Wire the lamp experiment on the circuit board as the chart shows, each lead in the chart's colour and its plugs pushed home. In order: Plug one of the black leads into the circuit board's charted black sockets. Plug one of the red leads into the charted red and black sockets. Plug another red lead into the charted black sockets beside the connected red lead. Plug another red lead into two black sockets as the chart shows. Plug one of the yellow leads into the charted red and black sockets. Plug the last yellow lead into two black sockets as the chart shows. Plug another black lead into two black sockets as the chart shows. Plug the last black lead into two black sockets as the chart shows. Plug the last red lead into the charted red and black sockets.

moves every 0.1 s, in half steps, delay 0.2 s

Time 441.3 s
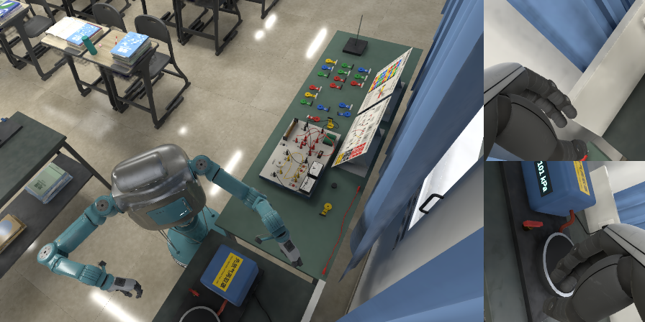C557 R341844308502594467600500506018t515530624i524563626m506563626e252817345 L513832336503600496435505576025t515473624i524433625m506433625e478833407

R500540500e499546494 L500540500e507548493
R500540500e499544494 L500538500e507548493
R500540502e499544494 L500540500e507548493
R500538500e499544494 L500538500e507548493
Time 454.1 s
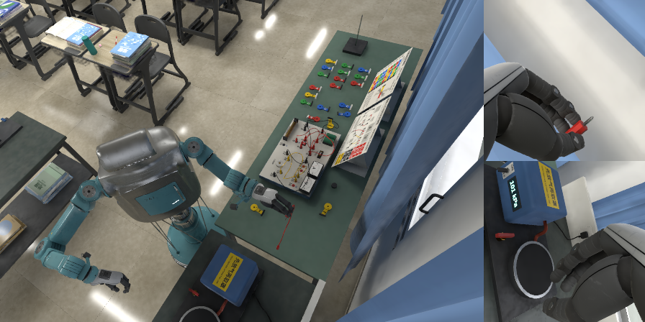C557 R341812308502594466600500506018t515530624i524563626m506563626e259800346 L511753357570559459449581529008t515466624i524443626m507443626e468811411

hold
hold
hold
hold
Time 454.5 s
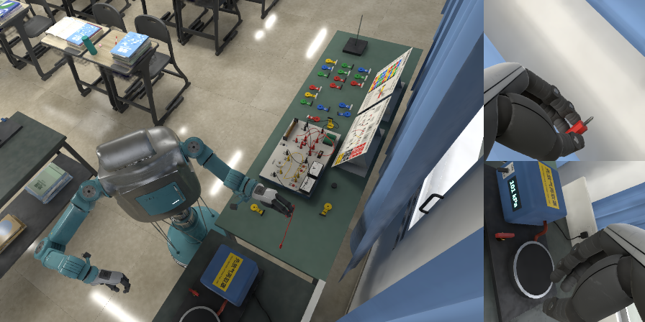C557 R341812308502594466600500506018t515530624i524563626m506563626e259800346 L511753357570559459449581529008t515466624i524443626m507443626e468811411

hold
hold
hold
hold
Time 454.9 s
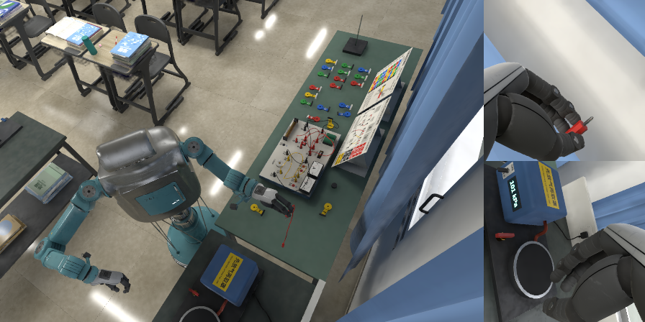C557 R341812308502594466600500506018t515530624i524563626m506563626e259800346 L511753357570559459449581529008t515466624i524443626m507442626e468811411

hold
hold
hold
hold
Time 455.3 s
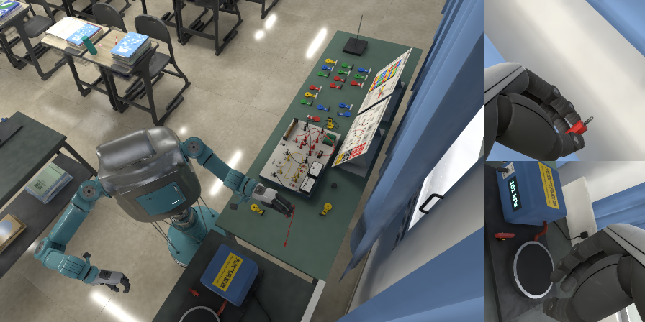C557 R341812308502594466600500506018t515530624i524563626m506563626e259800346 L511753357570559459449581529008t515466624i524443626m507442626e468811411

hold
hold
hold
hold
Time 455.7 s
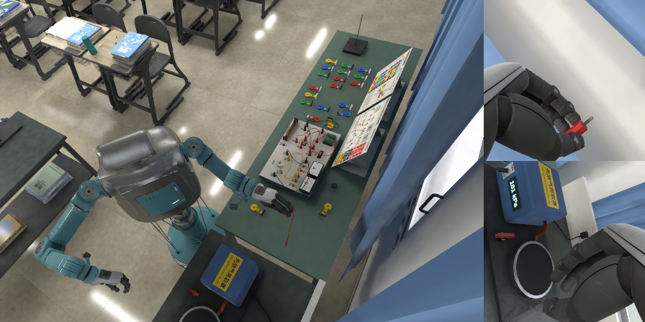C557 R341812308502594466600500506018t515530624i524563626m506563626e259800346 L511753357570559459449581529008t515466624i524443626m507442626e468811411

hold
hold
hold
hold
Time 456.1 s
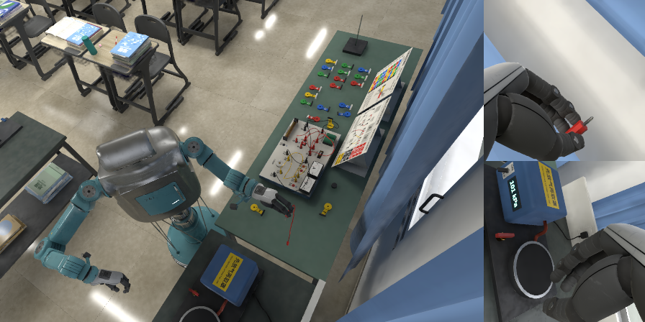C557 R341812308502594466600500506018t515530624i524563626m506563626e259800346 L511753357570559459449581529008t515466624i524443626m507442626e468811411

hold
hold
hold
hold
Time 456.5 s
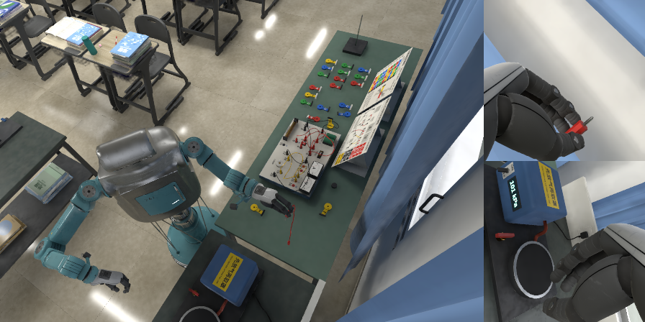C557 R341812308502594466600500506018t515530624i524563626m506563626e259800346 L511753357570559459449581529008t515466624i524443626m507442626e468811411

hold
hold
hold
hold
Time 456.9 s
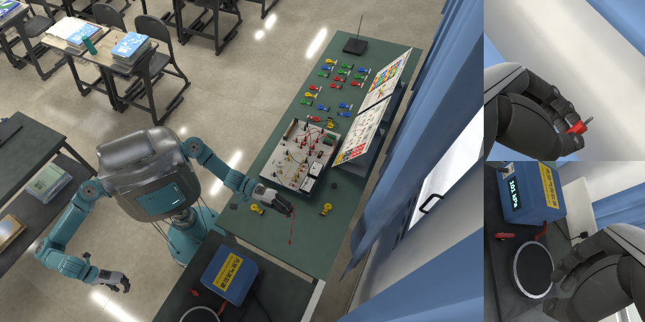C557 R341812308502594466600500506018t515530624i524563626m506563626e259800346 L511753357570559459449581529008t515466624i524443626m507442626e468811411

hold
Lt501491498m499505498
hold
hold
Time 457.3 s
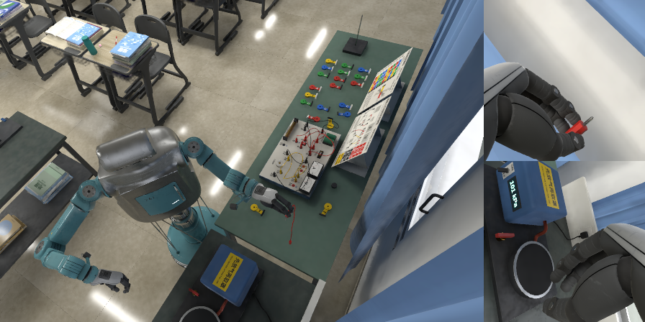C557 R341812308502594466600500506018t515530624i524563626m506563626e259800346 L511753357570559459449581529008t515466624i524443626m507442626e468811411

hold
hold
hold
hold
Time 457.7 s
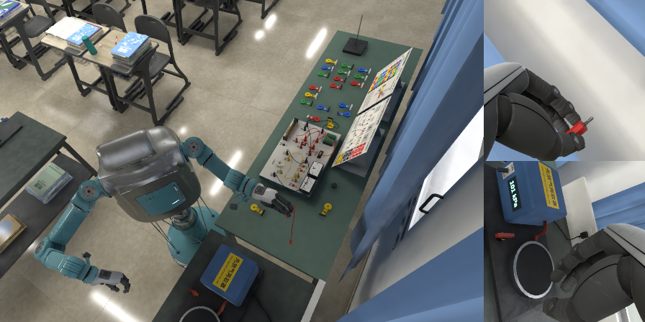C557 R341812308502594466600500506018t515530624i524563626m506563626e259800346 L511753357570559459449581529008t515466625i524443626m506443625e468811411

hold
L498500496 B500500501
L497500492500502500500 B500500503
L493500489 B499501504
L493500487500502500500 B499501505
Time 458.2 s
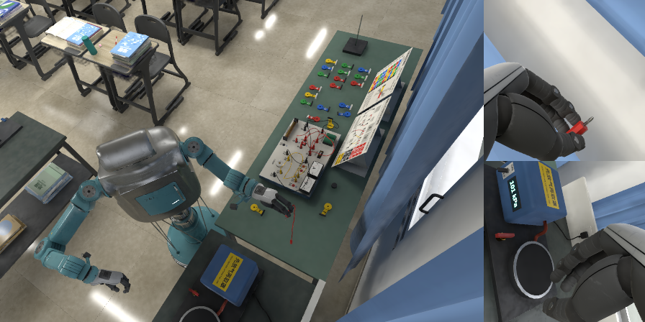C557 R341812308502594466600500506018t515530624i524563626m506563626e259800346 L511753357570559459449581529008t515466625i524443626m506443625e468811411

L491498485500502500500 B499500507
L490498479500504500500 B499500508
L487500474500504498500 B499501509
L487500472500506498500 B499501511
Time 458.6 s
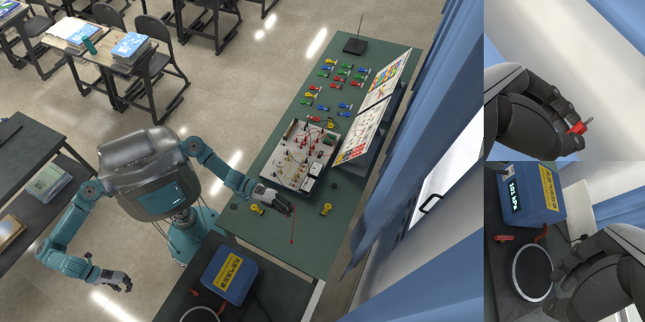C557 R343812308503594466600500507018t515530624i524563626m506563626e261800345 L511753357570559459449581529008t515466625i524443626m506443625e468811412

L487500471500506500500 B499501512
L483500466500506500500t501489497m500503498 B498501513
L480500462500506500500 B498501515
L478500462500506500500 B498501516
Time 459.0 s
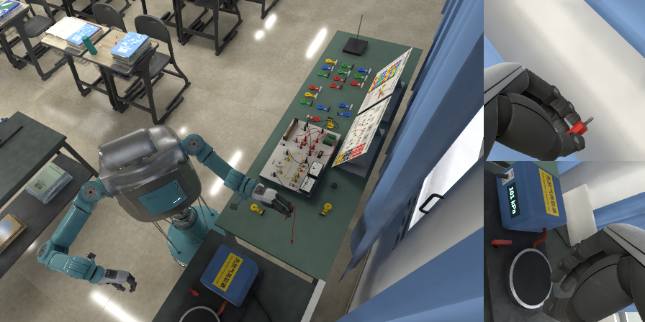C557 R348812309504594466599500511018t515530624i524563626m506563626e264800343 L511753357570559459449581529008t515466625i524443626m506443625e467810414

L478500460500508500500 B498501517
L476500455498508500500 B498501517
L477500453498508500500 B498501518
L475500451500508500500 B498501520
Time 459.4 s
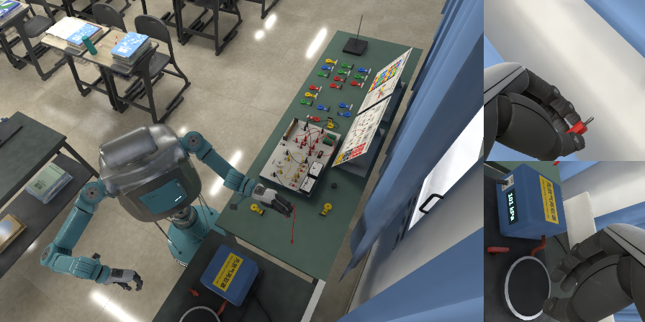C557 R354812310505594466599500516018t515530624i524563626m506563626e269800340 L511753357570559459449581529008t515466625i524443626m506443625e465809416

L473500449500508500500 B498501521
L473500447500510500500 B497502521
L472500445500510500500 B497502521
L471498447500510500500 B497501522
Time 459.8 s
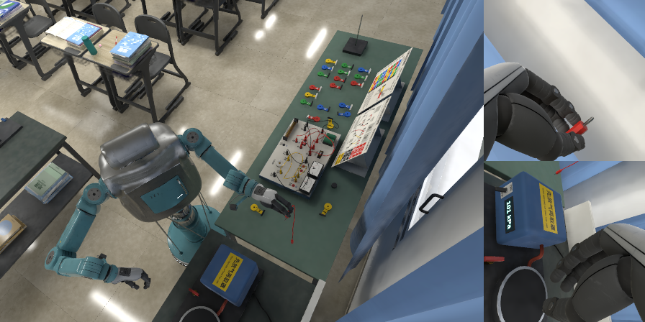C557 R362812311507594467598500522018t515530624i524563626m506563626e276800336 L511753356570559459449581529008t515466625i524443626m506443625e463808419

L470500443500510500500 B498501523
L468500440500510500500 B498502523
L470500441500510500500 B497502523
L470500443500510500500 B497501524
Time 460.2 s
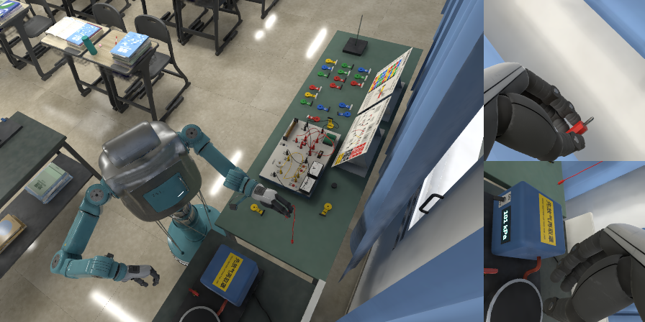C557 R371812313510594467596500528018t515530624i524563626m506563626e283800332 L510753356569559458449581529008t515466625i524443626m506443625e461806422

L468500442500510500500 B497501524
L468498438500512498500 B497502524
L470500441500510500500e486484480 B497502523
L470500443498510500500 B497501523
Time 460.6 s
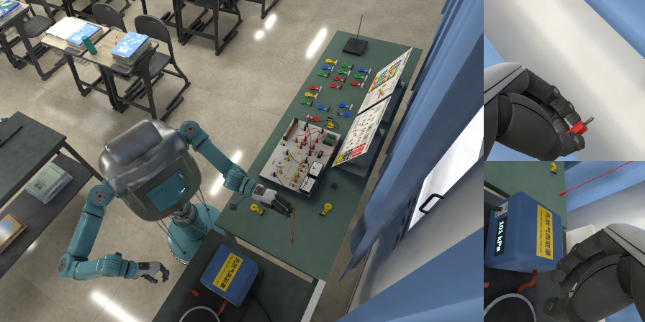C557 R381812316512594468594500535018t515530624i524563626m506563626e292800329 L510753356569559459449581529008t515466625i524443626m506443625e458803426

L468498442498510500500 B497501524
L466500440500510500500 B498502524
L470500443500510500500 B498502523
L474500445500510500500 B497501522
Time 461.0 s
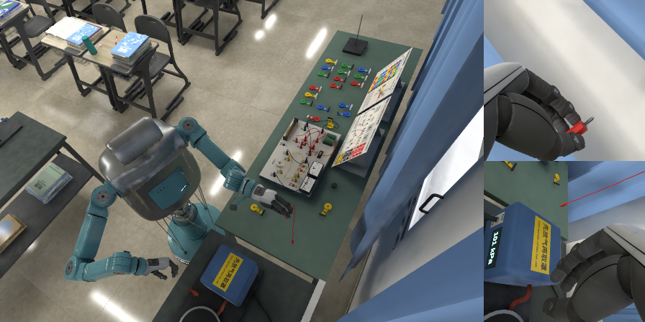C557 R390812320514594469591500542018t515530624i524563626m506563626e300800326 L510753356570559458449581529008t515466625i524443626m506443625e455800430

L471500447500510500500 B497501521
L469498447500510500500 B498502521
L473500449500510500500 B498502521
L477502451500508500500 B497501520
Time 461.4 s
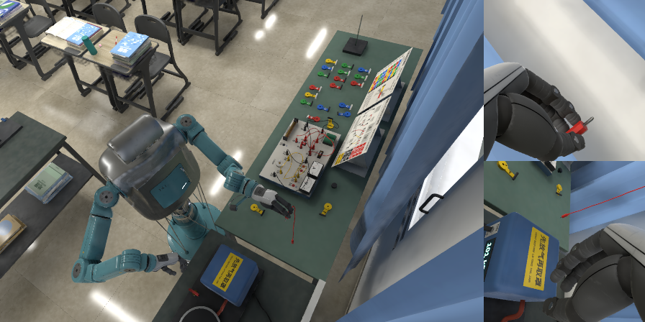C557 R399812325517594470587500549018t515530624i524563626m506563626e309800324 L510753356569559458449581529008t515466625i524443626m506443625e452796433

L475500453500508498500 B497501518
L472498455500508498500 B498501517
L478500458500508500500 B498501517
L482500462500508500500 B498501516
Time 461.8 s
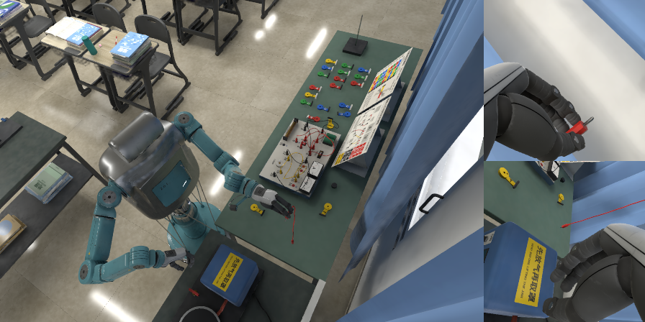C557 R406812329518594471584500554018t515530624i524563626m506563626e316800322 L510753356570559458449581530008t515466625i524443626m506443625e448792436

L482500464500506500500 B499501515
L481498466498506500500 B499501514
L483500468 B498501512
L487502472500504500500 B498501511
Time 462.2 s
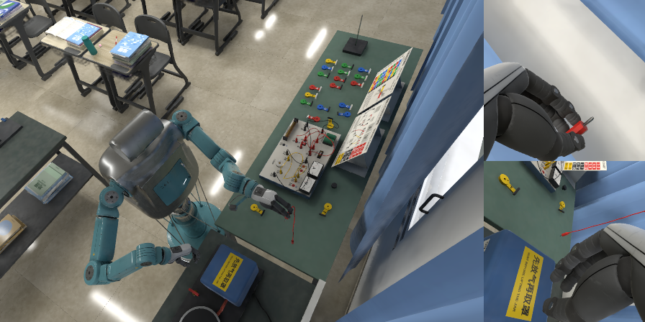C557 R412812333520594472581500558018t515530624i524563626m506563626e322800322 L510753356570559458450581530008t515466625i524443626m506443625e445789438

L486498476500506500500t500489497m500503500 B499501510
L488498481 B499500509
L492502481500502500500 B499500507
L491500485500502500500 B500500505
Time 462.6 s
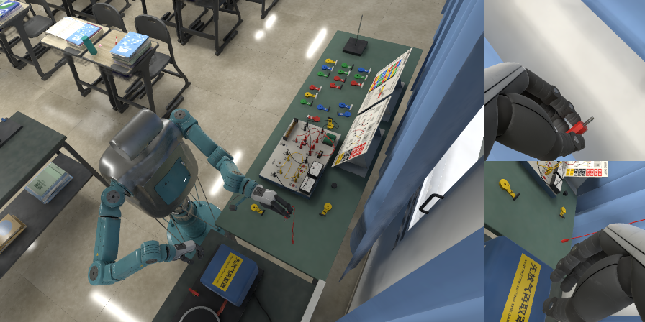C557 R415812336521594473579500561018t515530624i524563626m506563626e327800321 L510753356570558458450581529008t515466625i524443626m506443625e443786439

L493498491500502500500 B500501504
L499500494 B500501503
Lt501490497m500504498
L498498498
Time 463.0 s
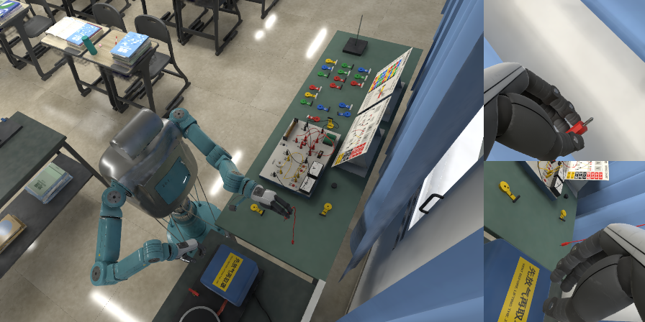C557 R418812337521594473578500562018t515530624i524563626m506563626e329800321 L510753355570558458449581529008t514466625i524443626m506442627e442785440

hold
hold
hold
hold
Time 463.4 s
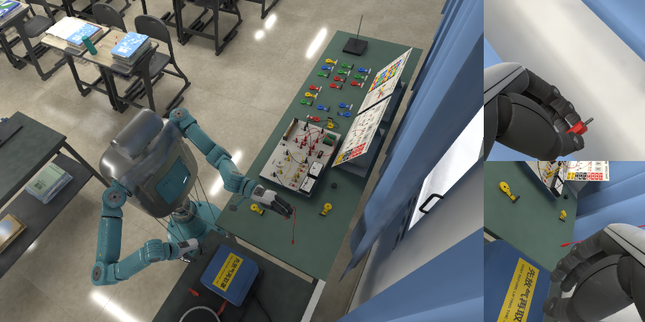C557 R418812337521594474578500563018t515530624i524563626m506563626e329800321 L510753355570558458449581529008t515466625i524443626m507442626e442784440

hold
hold
R507504511t500495500i500505500m500505500 L495500506502504496500
R515508526 L489500513507508493500e520522520
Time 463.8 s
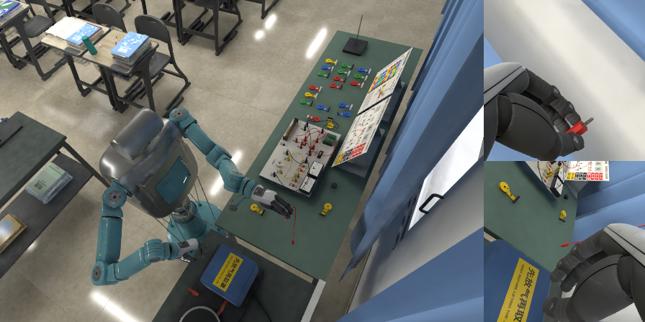C557 R418812337521594474578500563018t515530624i524563626m506563626e329800321 L510753355570558458449581529008t515466625i524443626m507442626e442784440

R529514547498500498500 L481500524513516487500e538530540
R541520567496498498500 L470502535520526482500e556530562
R552524584494498497500 L457504546527534477500e569522588
R557528592494498495500 L450506555533538473500e567514595
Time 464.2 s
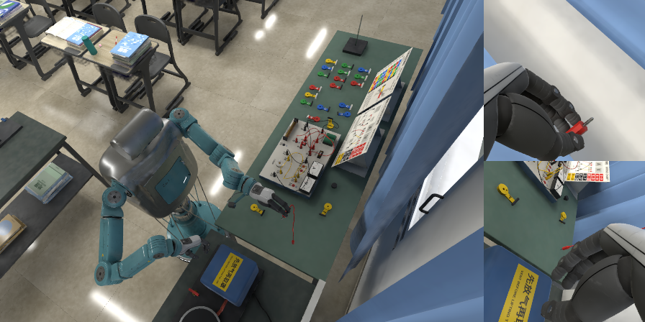C557 R421814343522594473578500563027t515526624i524568626m506568626e334802322 L508752358570557457456582536008t515466625i524443626m507442626e446788444

R558530597 L446506559535542471500e557508594
R559528595496500496500 L444506557535544471500e543502585
R559528595496498496500 L446504557535544471500t502490497m499505497e536490582
R559530595496498496500 L448502559535544469500e530480580
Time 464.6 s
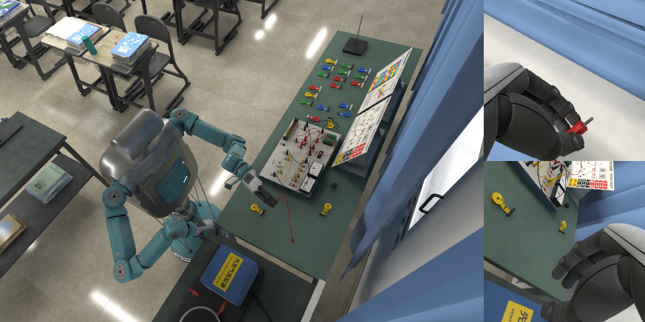C557 R433820362524592470577500564028t515525624i524568626m506568626e350808327 L497753369569553450485577562008t515466625i524443626m507442626e459793464

R559530595496498496500 L445500561535544469500
R557528594496498496500 L446500559535542469500
R553526586496498496500 L448500557535542471500
R547524575496498496500 L448500557535544471500
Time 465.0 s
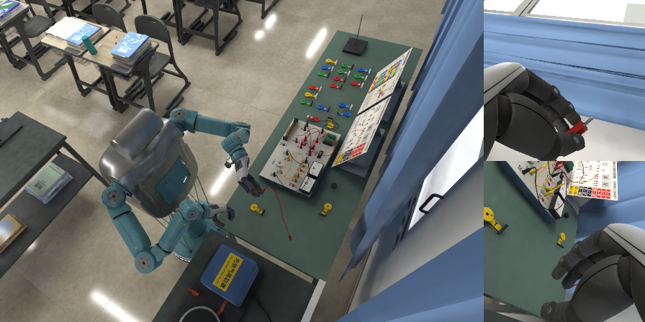C557 R446826382527591468577500564028t515525624i524568626m506568626e368812338 L485754381564552443524557579008t515466625i524443626m506443625e466789481

R533518554 L446500559535544469500
R519512532498500498500 L448500557533542471500
R509504513 L453498547529536475500m500503499
L462498538524530478500
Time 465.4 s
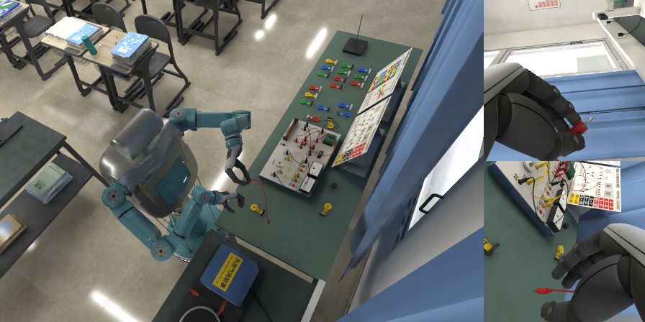C557 R456831399529589466576500565028t515525624i524568626m506568626e380814349 L474755393557554438558527577008t515466625i524443626m506443625e468782492

R500500500 L475498528518522486500
L486498517511512493500
L495500508506506497500
hold
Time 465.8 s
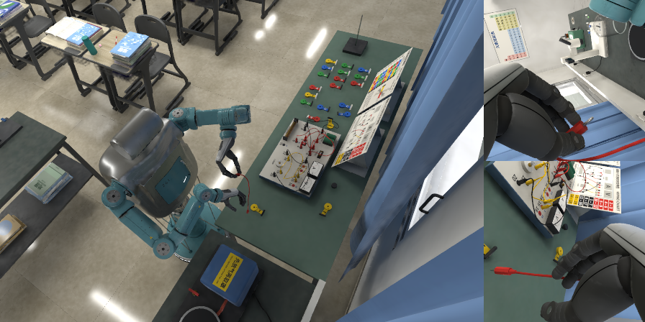C557 R457832400530589465576500565028t515525624i524568626m506568626e381815351 L465755401552556435577503564008t515466625i524443626m506443626e468777495

hold
hold
hold
hold
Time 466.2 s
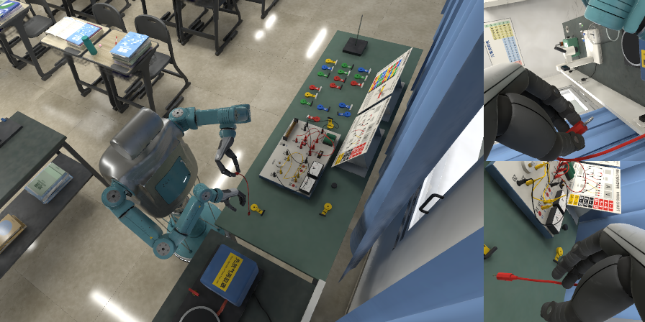C557 R457832400530589465576500565028t515525624i524568626m506568626e381815351 L464755402551557436579500562008t515466625i524443626m506443626e468776495

hold
hold
hold
hold
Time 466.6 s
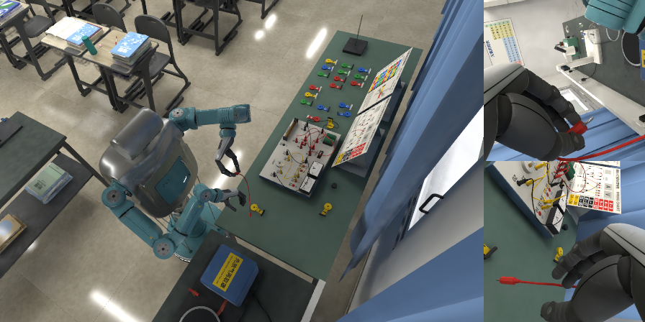C557 R457832400530589465576500565028t515525624i524568626m506568626e381815351 L464755402551557436578500562008t515466625i524443626m506443626e468776495

hold
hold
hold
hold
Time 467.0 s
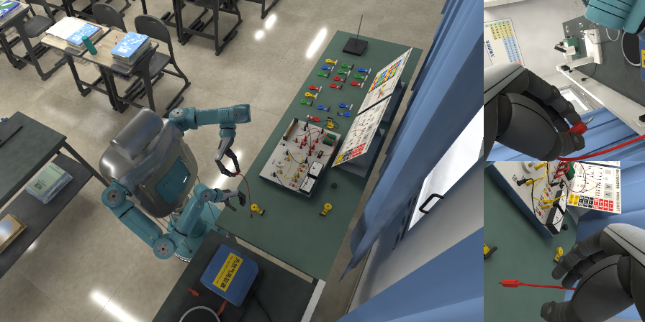C557 R457832400530589465576500565028t515525624i524568626m506568626e381815351 L464755402551557436578500562008t515466625i524443626m506443626e468776495

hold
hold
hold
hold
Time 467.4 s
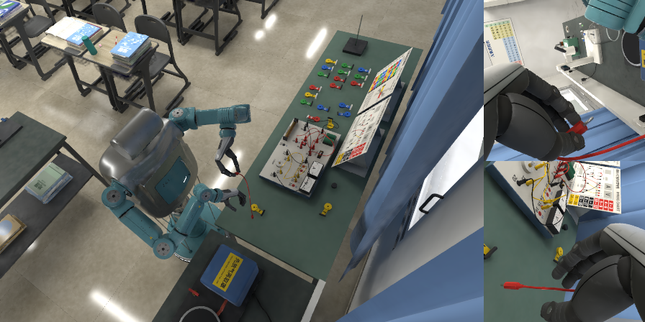C557 R457832400530589465576500565028t515525624i524568626m506568626e381815351 L464755402551557436578500562008t515466625i524443626m506443626e468776495

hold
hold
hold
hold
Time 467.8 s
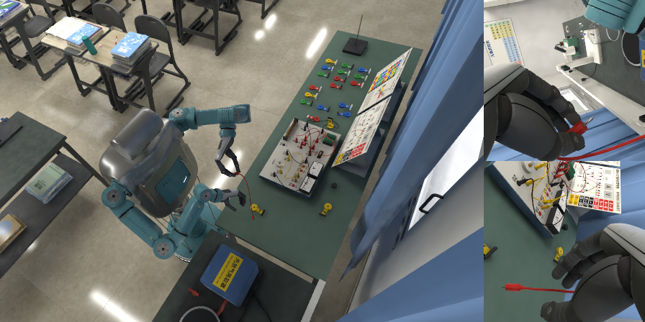C557 R457832400530589465576500565028t515525624i524568626m506568626e381815351 L464755402551557436578500562008t515466625i524443626m506443626e468776495

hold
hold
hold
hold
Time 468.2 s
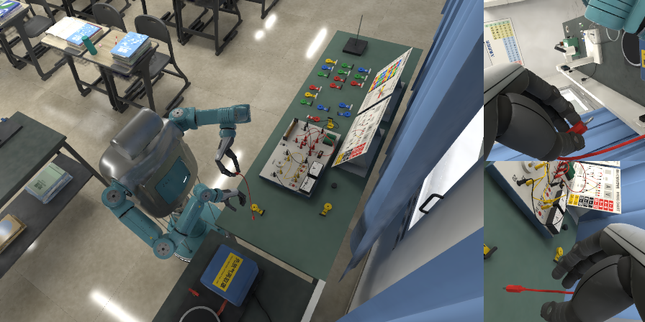C557 R457832400530589465576500565028t515525624i524568626m506568626e381815351 L464755402551557436578500562008t515466625i524443626m506443626e468776495

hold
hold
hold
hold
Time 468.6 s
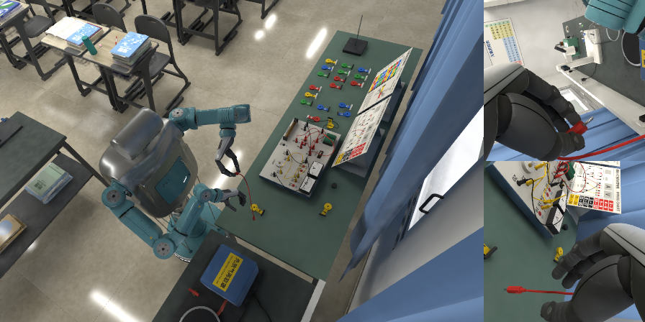C557 R457832400530589465576500565028t515525624i524568626m506568626e381815351 L464755402551557436578500562008t515466625i524443626m506443626e468776495

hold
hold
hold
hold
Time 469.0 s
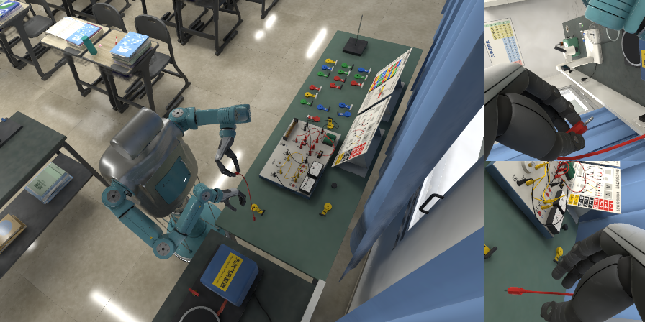C557 R457832400530589465576500565028t515525624i524568626m506568626e381815351 L464755402551557436578500562008t515466625i524443626m506443626e468776495

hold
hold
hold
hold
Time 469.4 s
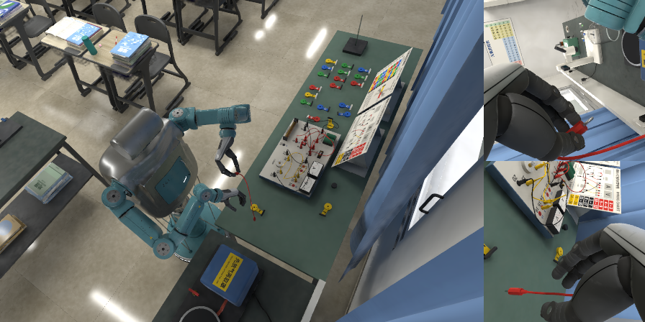C557 R457832400530589465576500565028t515525624i524568626m506568626e381815351 L464755402551557436578500562008t515466625i524443626m506443626e468776495

R502502500
R506514501500498500500
R512530505500494500500 Lt500490497m500504498
R521556508500488500500
R531578509500484500500
